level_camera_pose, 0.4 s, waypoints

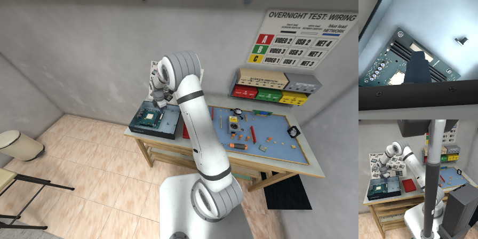R -129 622 598, 0 100 0, 53 -1 -85, 0. Base. Camera 1536, 0 76 64, 100 0 0
R468655399500600500553499415000 B500500500

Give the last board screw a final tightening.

R467655392501600499599499487000 B501500500
